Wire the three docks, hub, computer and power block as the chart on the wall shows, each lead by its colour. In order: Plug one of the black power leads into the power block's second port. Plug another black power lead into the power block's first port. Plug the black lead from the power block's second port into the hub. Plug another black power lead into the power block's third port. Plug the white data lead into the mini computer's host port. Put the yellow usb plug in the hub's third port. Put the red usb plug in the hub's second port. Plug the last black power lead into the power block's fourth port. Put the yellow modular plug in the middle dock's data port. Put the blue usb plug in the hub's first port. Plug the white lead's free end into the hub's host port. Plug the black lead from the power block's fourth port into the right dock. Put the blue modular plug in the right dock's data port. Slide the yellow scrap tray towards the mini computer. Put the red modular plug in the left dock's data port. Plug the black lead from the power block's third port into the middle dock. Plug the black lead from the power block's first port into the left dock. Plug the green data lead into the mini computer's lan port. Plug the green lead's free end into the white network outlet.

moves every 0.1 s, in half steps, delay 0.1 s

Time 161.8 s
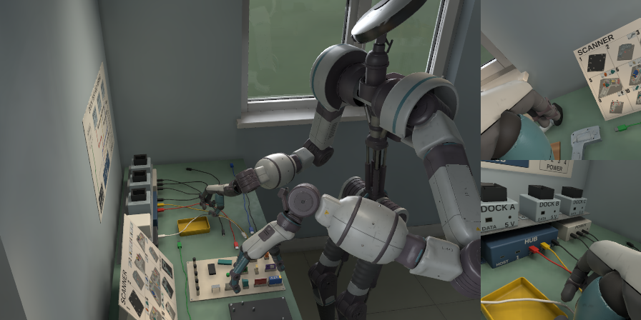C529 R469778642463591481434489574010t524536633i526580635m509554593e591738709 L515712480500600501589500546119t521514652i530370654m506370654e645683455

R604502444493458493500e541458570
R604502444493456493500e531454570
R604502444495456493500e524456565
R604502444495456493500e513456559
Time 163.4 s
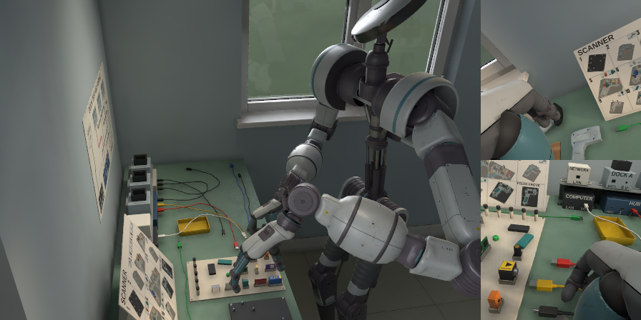C529 R525788612500591459400503506010t524536633i526580635m509554593e600719737 L515712480500600500589500546119t521514652i530370654m506370654e645683455

R494508491
R492514487
R491518485
R493520485
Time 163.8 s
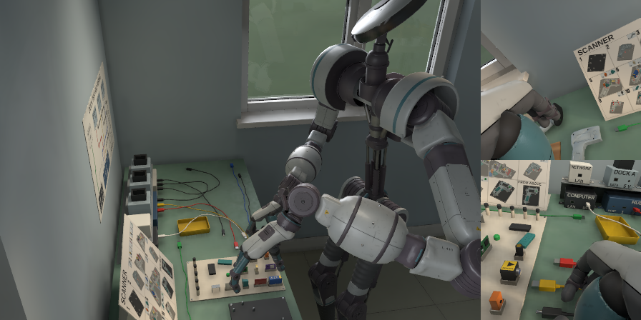C529 R524790610500591459400503506010t524536633i526580635m509554593e600720735 L515712480500600500589500546119t521514652i530370654m506370654e645683455

R498520488
R501516492
R501512496
hold
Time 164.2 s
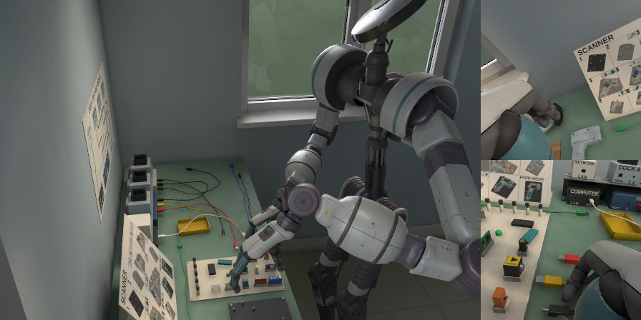C529 R524794608500591459400503506010t524536633i526580635m509554593e600723732 L515712480500600500589500546119t521514652i530370654m506370654e645683455

hold
hold
Rt500502500i500497500
Rt500504500i501495500
hold
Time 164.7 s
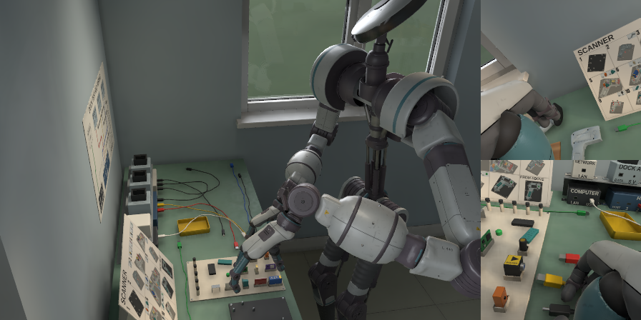C529 R524794607500591459400503506010t524537633i526580635m509554593e600723731 L515712480500600501589500546119t521514652i530370654m506370654e645683455

Rt500503500i501495500
Rt500502500i500495500
Rt500502500i500495500
Rt500503500i500495500
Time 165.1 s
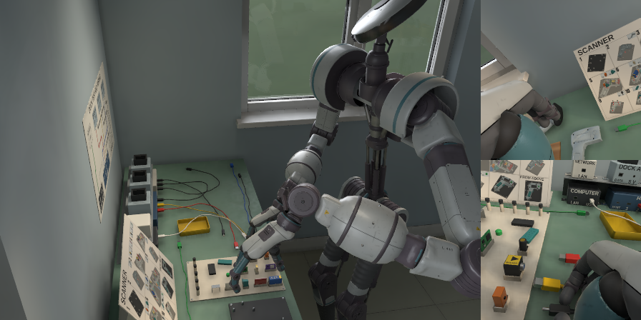C529 R524794608500591459400503506003t524541633i527573635m509554593e600723731 L515712480500600501589500546119t521514652i530370654m506370654e645683455

R500498500t500502499i500498499
R502496500t501509495i502491495m500500497
R502490500t502516492i503485491m500499496
R500480498t502518491i503483490
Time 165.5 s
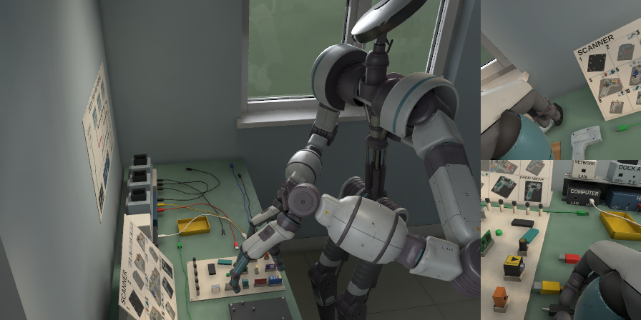C529 R524794608500591459400503506000t524542633i527571635m509555592e600723731 L515712480500600501589500546119t521514652i530370654m506370654e645683455

R498472498t502517492m500500496e487494508
R500468500m500500496
R500468500m500500496
R500480500m500500496
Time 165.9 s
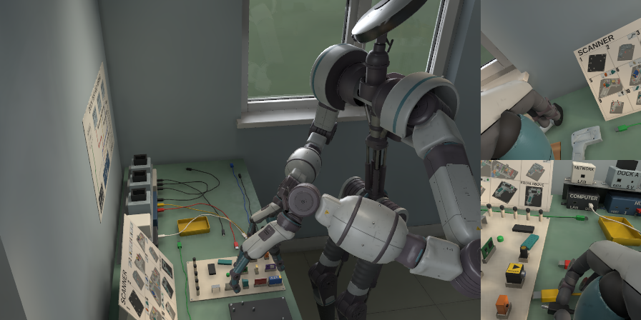C529 R524789607500591459400503506000t526544633i531570635m509554587e599722733 L515712480500600500589500546119t521514652i530370654m506370654e645683455

hold
Rm500500496
R500500500
R498496502
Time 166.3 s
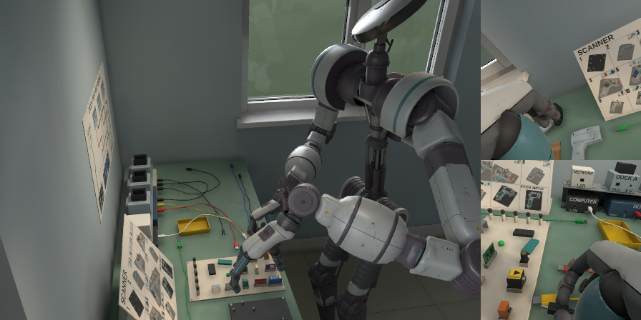C529 R524786607500591459400503506000t526544633i531570635m509554582e598722733 L515712480500600501589500546119t521514652i530370654m506370654e645683455

R490480512500504498500m500501498
R478464526500508498500
R456462551501516496500e483478528
R436468575501524496500e481472532
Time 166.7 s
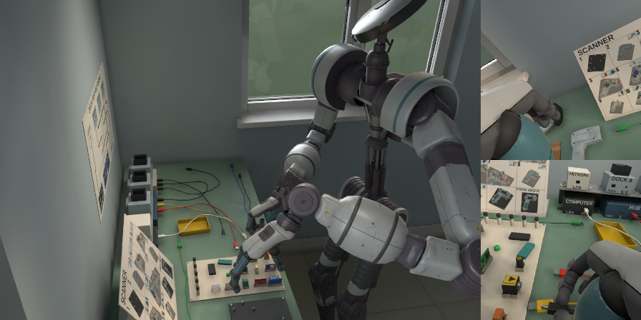C529 R522782610500591459400504508000t526544633i531570635m509555579e598720735 L515712480500600501589500546119t521513652i530370654m506370654e645683455

R421482592501530494500e483472530
R418492598501532494500e489474526
R417498601501534492500e488478523
R417500601501534492500e485480519
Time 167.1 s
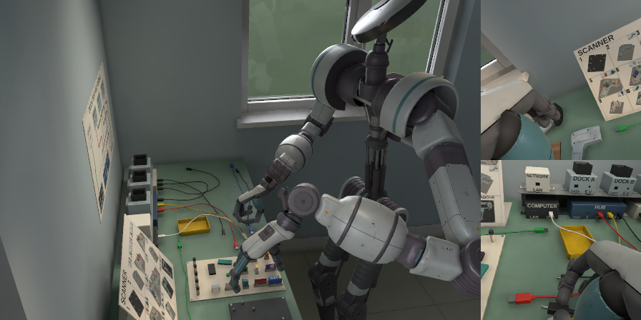C529 R507778627496591459404508527000t526544633i531570635m509555579e594714742 L515712480500600501589500546119t521514652i530370654m506370654e645683455

R417500601501534494500e486484515
R417500601501534494500e486488511
R417502601501534494500e485492507
R415498601499534494500e480494504
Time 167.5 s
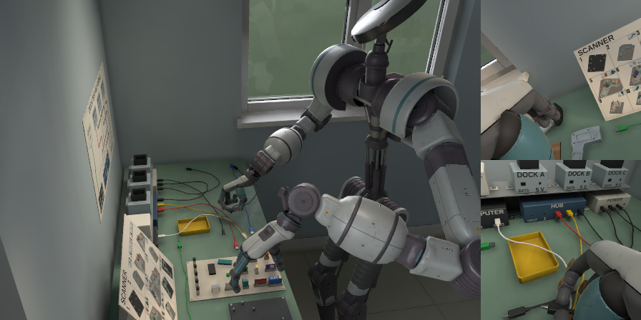C529 R490778648492591460414514548000t526544633i531570635m509555579e591710745 L515712480500600501589500546119t521514652i530370654m506370654e645683455

R417498601499534494500e478496502
R419502600499534494500e476498500
R414498599499534494500e471502497
R416498599497534494500e468504494
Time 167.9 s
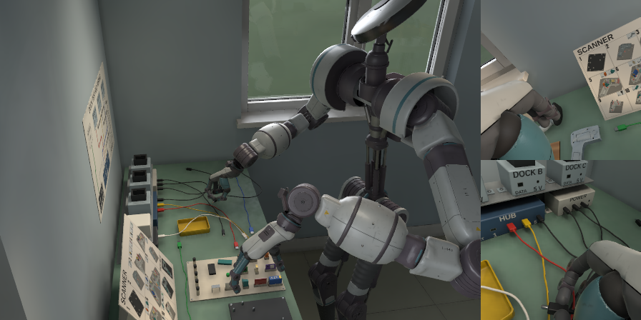C529 R473778668487591460428519567000t526544633i531570635m509555579e587709747 L515712480500600501589500546119t521513652i530370654m506370654e645683455

R419502600497534494500e466506492
R416498599497532496500e464506490
R417500601497534496500e455506488
R416498599497534496500e451506487
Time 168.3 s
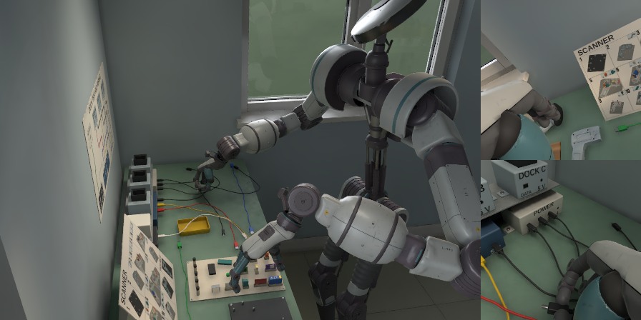C529 R456778688482590461446524581000t526544633i531570635m509555579e580709745 L515712480500600501589500546119t521514652i530370654m506370654e645683455

R417500601497534494500e446506483
R416498599495534495500e442504482
R416498599495534497500e438502481
R418504598497534496500e435502477
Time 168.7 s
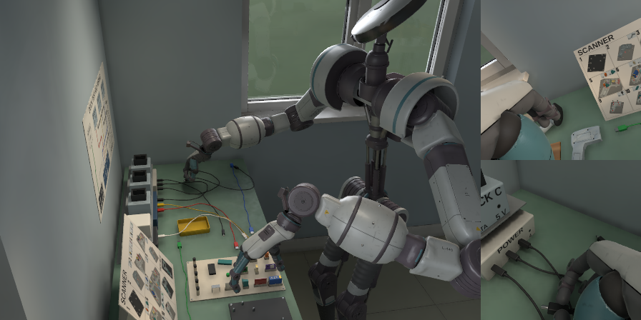C529 R438777709476589462468529590000t526544633i531570635m509555579e570710742 L515712480500600500589500546119t521514652i530370654m506370654e645683455

R414508597498534498500e426502471
R412512587496532499500
R424532563496528499500
R439548532498522498500
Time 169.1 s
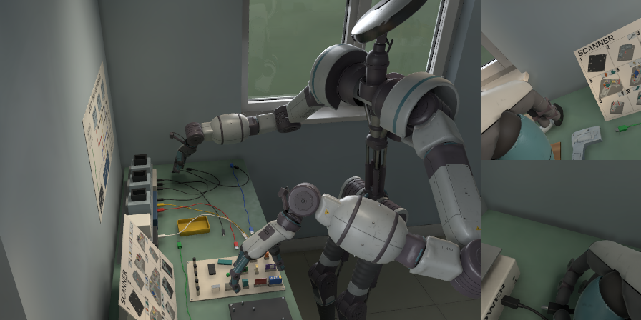C529 R421779729469588465490534593000t526544633i531570635m509555579e555711737 L515712480500600500589500546119t521514652i530370654m506370654e645683455

R457550508500516500500
R469538498502510502500
R485522497502506502500
R497510496
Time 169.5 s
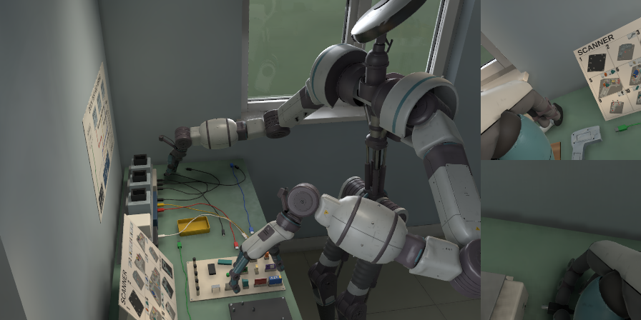C529 R410788733466588466502537593000t526544633i531570635m509555579e543713728 L514712480500600500589500546119t521513652i530370654m506370654e645683455

hold
hold
hold
R487500498498498502500
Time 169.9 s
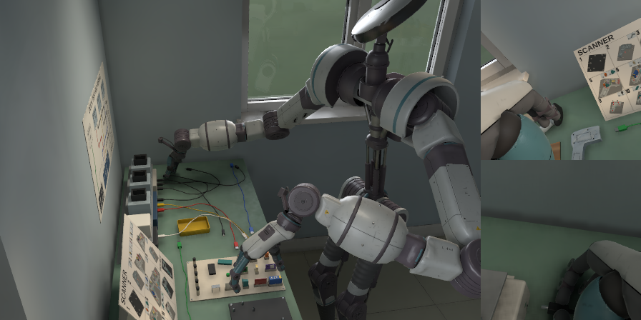C529 R410789733465588467503536593000t526544633i531570635m509555579e543714726 L515712480500600500589500546119t521514652i530370654m506370654e645683455

R477500496497496505500
R475500496
R481500497
R485498497500500502500
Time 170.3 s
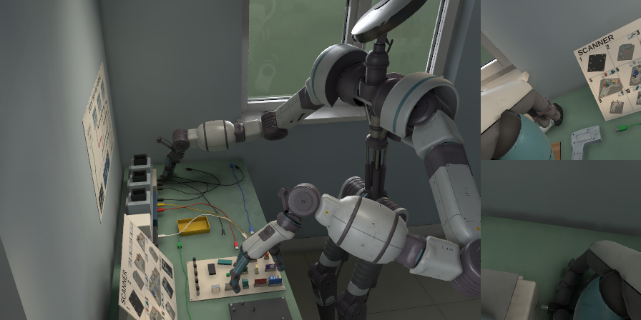C529 R406789732464587465500537593000t526544633i531570635m509555579e540714725 L515712480500600500589500546119t521514652i530370654m506370654e645683455

R489500498
R493502497
R491498498
hold
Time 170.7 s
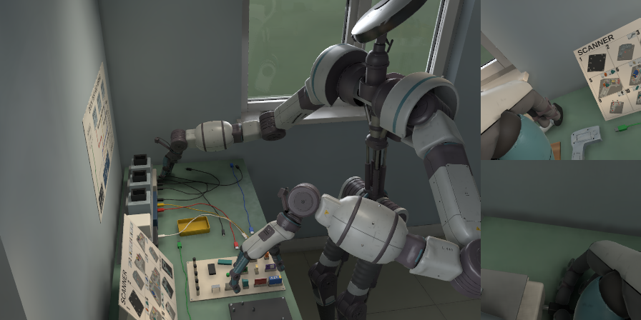C529 R404789732464587465500537593000t525544633i531570635m509555579e538713723 L515712480500600500589500546119t521514652i530370654m506370654e645683455

hold
hold
R491500498
R487500494
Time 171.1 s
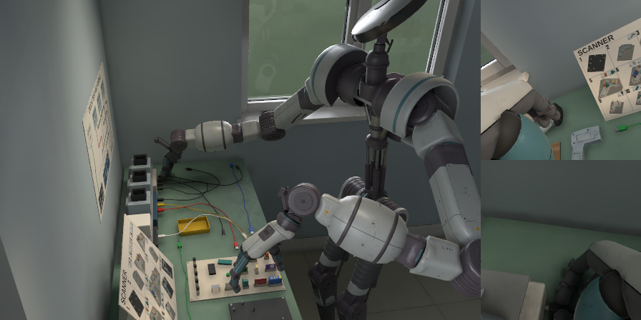C529 R404789732464587465500537593000t525544633i531570635m509555579e538713723 L515712480500600500589500546119t521514652i530370654m506370654e645683455

R482498493
R482500493
hold
R489500494
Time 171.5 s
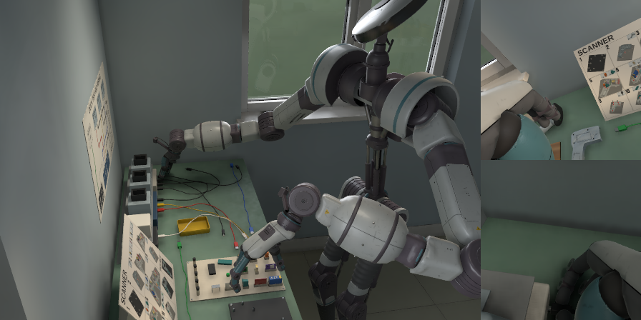C529 R402789731464587466500537593000t522545632i531570635m509555579e536713722 L515712480500600500589500546119t521514652i530370654m506370654e645683455

hold
hold
R495500497t503508497i499490495
R500500500t500499500i500499500
R502500500i500501500
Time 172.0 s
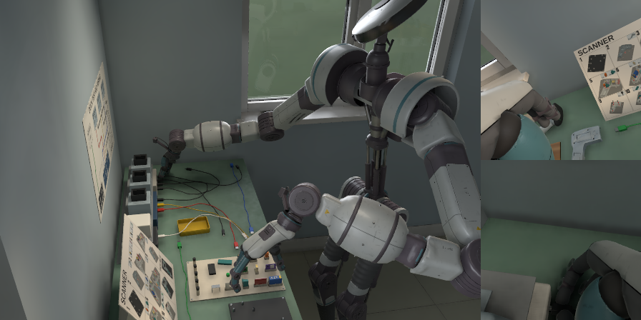C529 R402789731463586465500537593000t522545632i531570635m509555579e536713722 L515712480500600500589500546119t521514652i530370654m506370654e645683455

Rt500499500
R506500501500494500500t500499500i500501500e507494515
R513500504500488500500
R520500507500484500500t500497500i500502500
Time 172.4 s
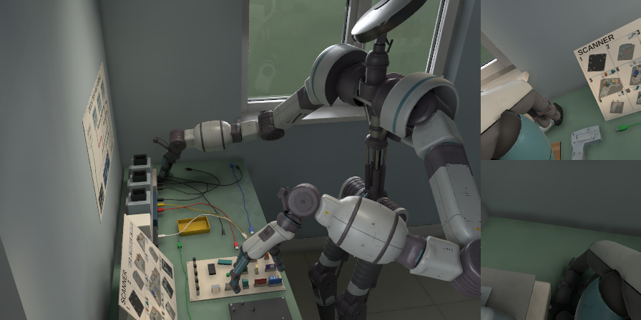C529 R403789731464586465498537593001t522542632i531572636m509555579e537713723 L515712480500600501589500546119t521513652i530370654m506370654e645683455

R517502503500486500500i500502499
R511502502500490500500
Rt501500500i498502500m500499505
Ri497502500m500500507
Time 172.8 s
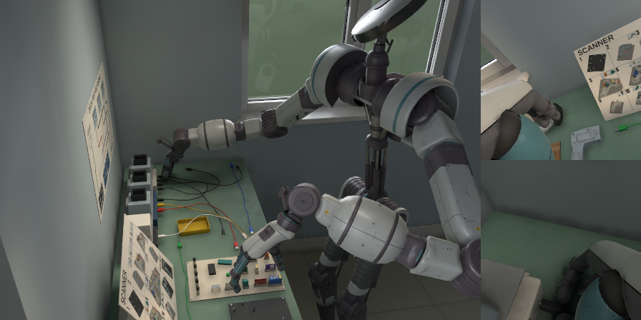C529 R406789732467587462490537592004t522540632i531574635m509555579e541712727 L515712480500600501589500546119t521514652i530370654m506370654e645683455

Rt502501501m500500507
Rt502502501i497498500m500500510
R502500502t501505501i498496500
R502502502498502498500i499495500
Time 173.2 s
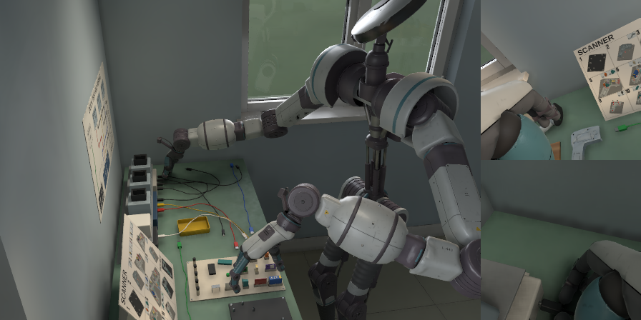C529 R406789732467587462490537592002t524542633i527575635m509554590e541712727 L515712480500600501589500546119t521514652i530370654m506370654e645683455

Rt500504500i500495500
Rt500499500i500495500
R496500499t501502498i501497498m500500499
R493500497t502509495i502492495m500500497
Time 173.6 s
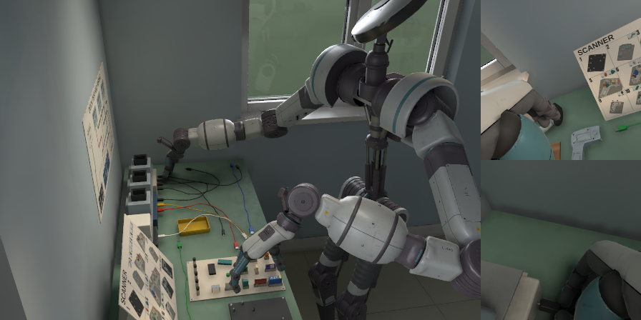C529 R406789732468586461491538592000t524544634i527570636m509554593e541712727 L515712480500600501589500546119t521513652i530370654m506370654e645683455

R489498496t503517491i503487491m500499496
R487498496t503517491i503486491m500500496
R483496495t503518491i503484491m500500496
R482496493m500500496
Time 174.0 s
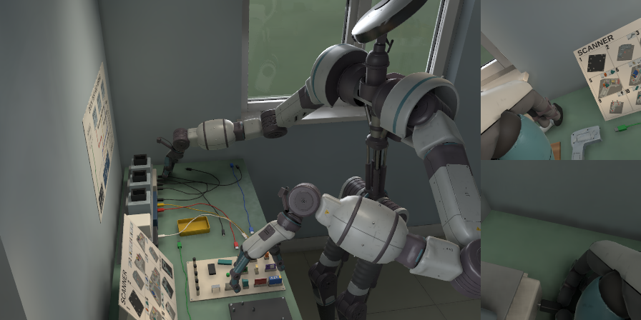C529 R406790732468586461491538592000t523545633i530571635m509554588e540712727 L515712480500600500589500546119t521514652i530370654m506370654e645683455

R484498493m500500496
Rt507517491m500500496
R489500496
Rm500500496
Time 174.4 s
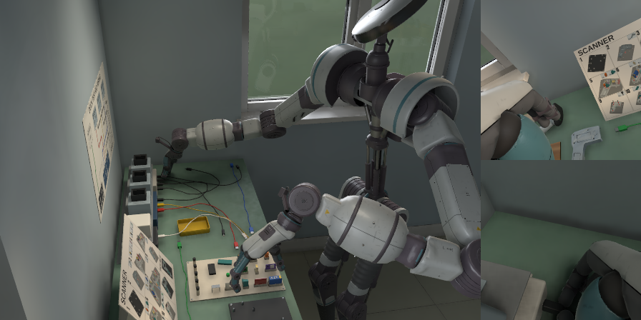C529 R404789731468586461491538592000t521545633i527571636m509554583e539712726 L515712480500600500589500546119t521514652i530370654m506370654e645683455

Rt505513494i502487493m500500498
R498500500t502505498i501495498m500500501
R502500502t500499500i500501500
hold
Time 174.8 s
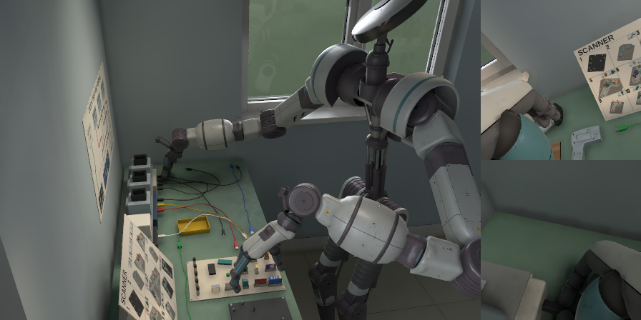C529 R404789732467586461491538592000t521545633i527571636m509554582e539712726 L515712480500600500589500546119t521514652i530370654m506370654e645683455

R504500499t500499500
R521490502t500499500i500501500
R540478505500496500500t500497500i499503500
R559454501502488502500t501493500i499507500m500500503
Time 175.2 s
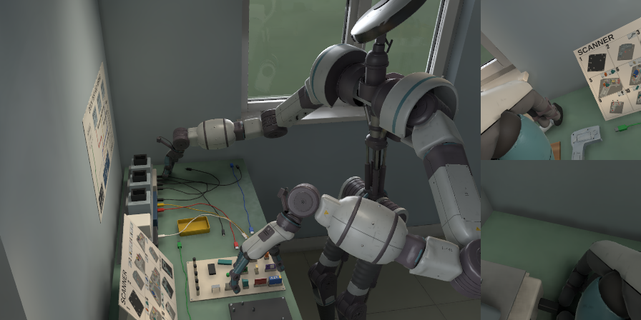C529 R407788732468586461491538592000t521544633i527572636m509554583e541712727 L514712480500600501589500546119t521513652i530370654m506370654e645683455

R569438487504478501500t502491501i499509500m500500506
R576446458504470501500t502494500m500500507e579476563
R578470429504464501500t502497500m500500506e574482549
R579490410505462503500e570490536
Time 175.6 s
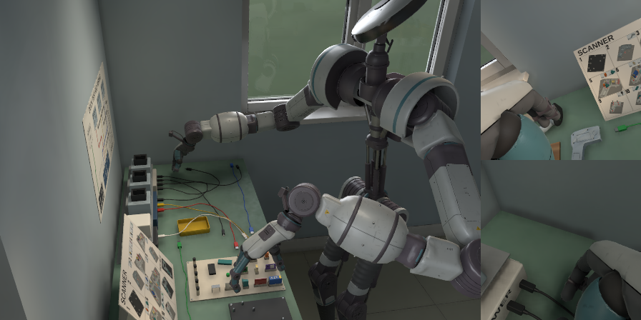C529 R422778727473587460476534591012t523535633i526581636m509554589e555709739 L515712480500600501589500546119t521514652i530370654m506370654e645683455

R576498403505462503500m500500502e564496525
R575502401505462503500e557496520
R575502401503462504500e552494519
R575502401503462504500m500501501e546492518
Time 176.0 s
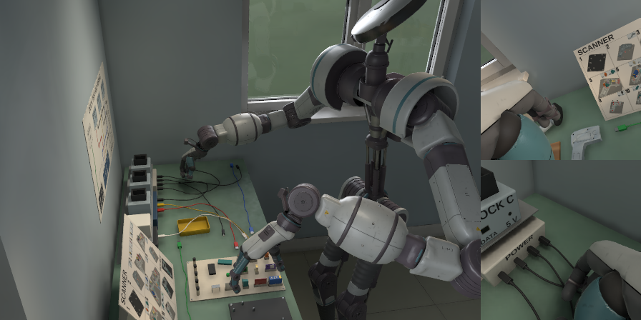C529 R437777708481589459452528583013t524535633i526582636m509554592e569708745 L515712480500600501589500546119t521514652i530370654m506370654e645683455

R576502403503464504500e542490517
R576502403503464506500e539490515
R573500401503462506500
R575502401501462506500
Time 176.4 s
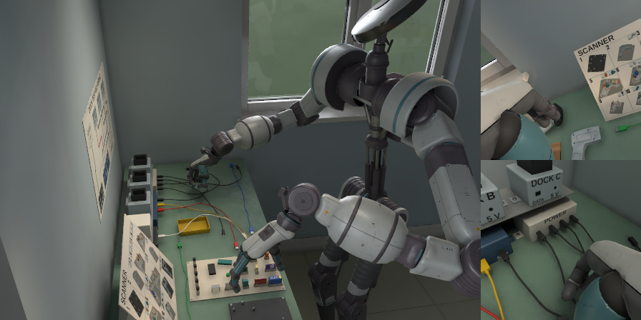C529 R453777688488590458432523569013t524535633i526582636m509555593e578706748 L515712480500600500589500546119t521514652i530370654m506370654e645683455

R573500401501464506500e528494509
R574500403501464506500e520492509
R576502403501462506500e514492508
R576502403501462506500e515498503
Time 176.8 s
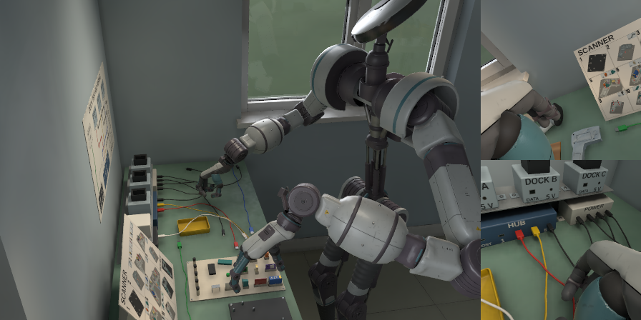C529 R468777668495591458416519550013t524535633i526582636m509555593e583705749 L515712480500600500589500546119t521514652i530370654m506370654e645683455

R576502403501464506500e508500501
R573498401499464506500
R576502403499464506500
R576502403497464507500e499508492
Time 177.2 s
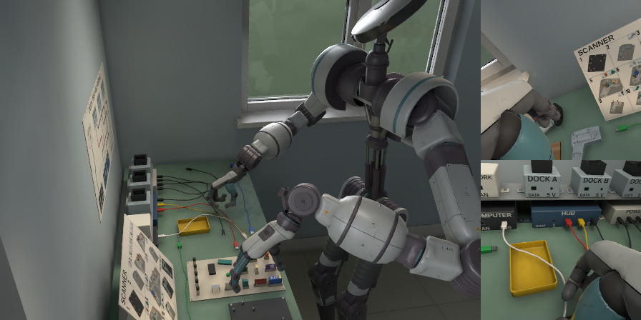C529 R484777648501591459405514527013t524535633i526582636m509555593e585706749 L515712480500600500589500546119t521514652i530370654m506370654e645683455

R574500403497464507500
R574500403497462507500
R573500401497462507500
R573506401497464507500e484522477
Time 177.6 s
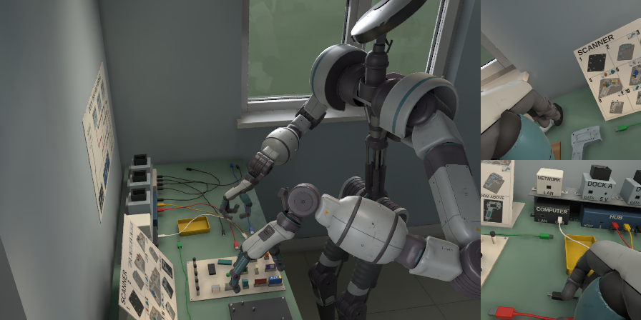C529 R500778628507591460400508502013t524535633i526582636m509555593e585708747 L515712480500600500589500546119t521514652i530370654m506370654e645683455

R572514405497464505500
R561528422497470505500
R548540440496476503500
R531544460496484501500
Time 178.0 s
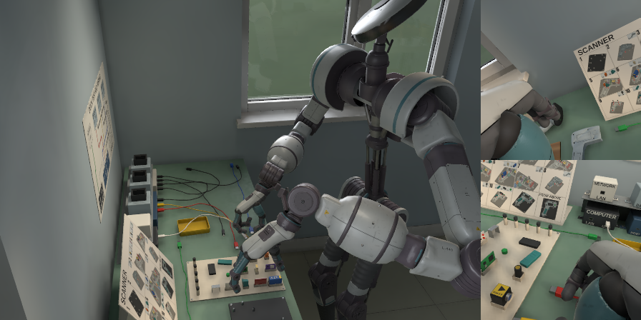C529 R513782611512591461402504479013t524535633i526582636m509555593e583714742 L515712480500600500589500546119t521514652i530370654m506370654e645683455

R518538476498490500500
R508524490
hold
hold
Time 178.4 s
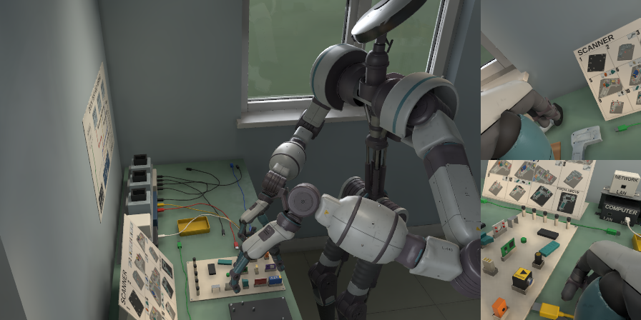C529 R517788606514591461404503473013t524535633i526582636m509555593e584717738 L515712480500600500589500546119t521513652i530370654m506370654e645683455

hold
R497504494
R496508491500498500500
R495516485
R494520481
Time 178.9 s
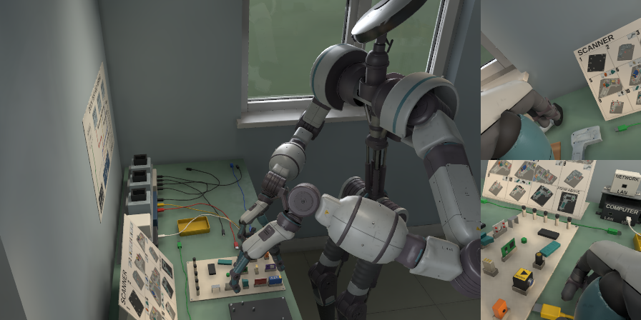C529 R517788605514591461404503473013t524535633i526582636m509555593e583718737 L515712480500600500589500546119t521514652i530370654m506370654e645683455

R499522482
R501518486
R502516491
R501512496
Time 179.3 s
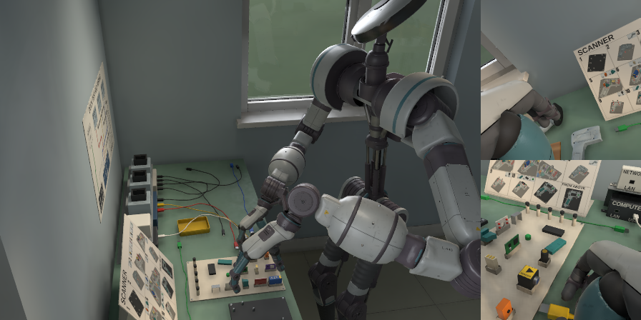C529 R516793602514591461404503473013t524535633i526582636m509555593e584722733 L515712480500600500589500546119t521514652i530370654m506370654e645683455

hold
hold
hold
R500502500t500503500i500496500
R500504500t501505500i501495500
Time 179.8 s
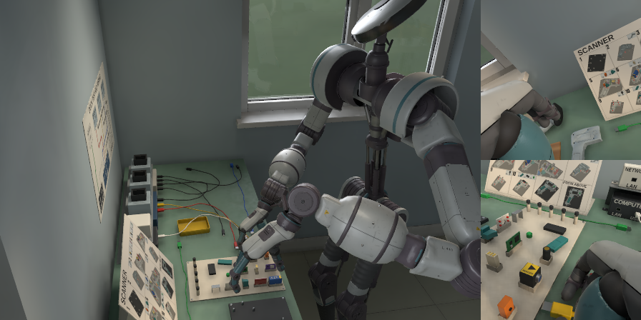C529 R516794601514591461404503473013t524535633i526582635m509555593e584722732 L515712480500600500589500546119t521514652i530370654m506370654e645683455

Ri501495500
Ri500495500
R500502500t500501500i500495500
Ri500495500
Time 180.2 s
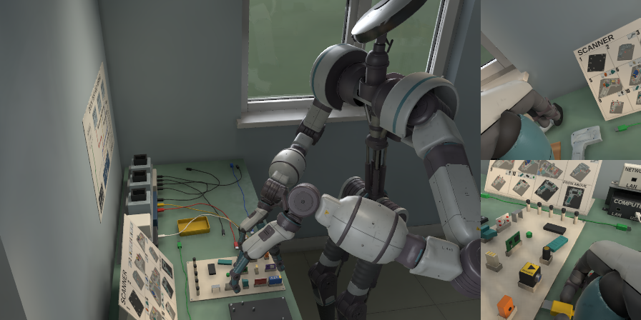C529 R516794601514591461404503473006t524539633i527576635m509555593e584722732 L515712480500600501589500546119t521514652i530370654m506370654e645683455

Rt500498500i500500501
Rt500505497i501495497m500500498
R500496500t501512494i502490494m500499496e493496505
R500486500t502517492i503485491
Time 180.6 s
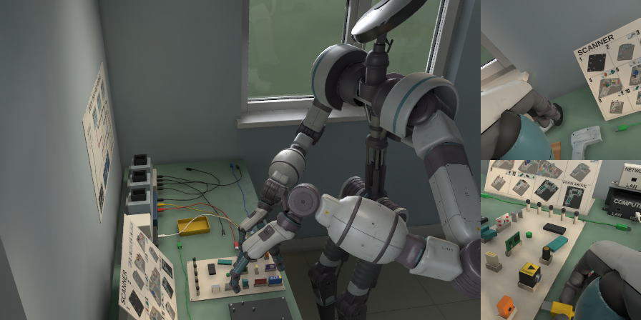C529 R516794601514591461404503473004t524539633i527573635m509555593e584722732 L515712480500600501589500546119t521514652i530370654m506370654e645683455

R500476500t501511496i502489495m500500496
R500470500t501509497i501491496m500500496
R500468500t501506498i501493497m500500496
R500468498m500500496
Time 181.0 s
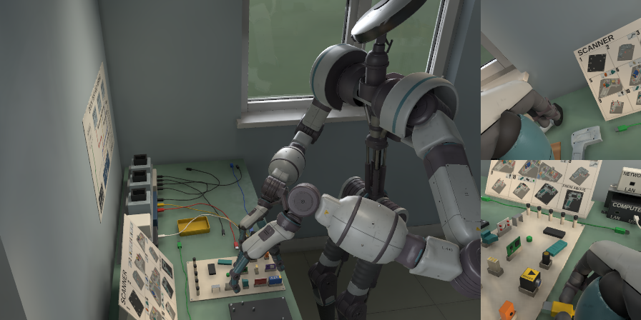C529 R516790601514591461404503473002t524541632i527572635m509554587e583721734 L515712480500600500589500546119t521514652i530370654m506370654e645683455

R500480500m500500496
R500492500
Rm500500496
hold
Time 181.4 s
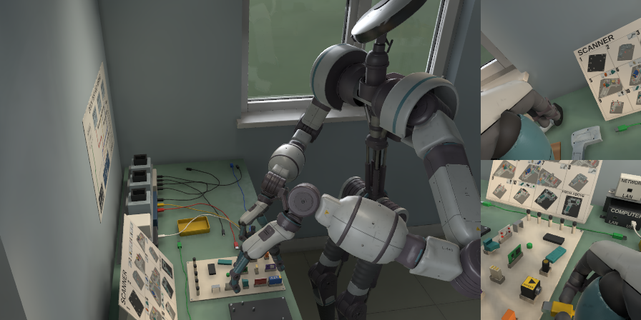C529 R516786601514591461404503473002t524541632i527572635m509554582e582720735 L515712480500600500589500546119t521514652i530370654m506370654e645683455

hold
R493478505498506500500m500502498
R484454511498514502500
R469430522500524502500e521500502
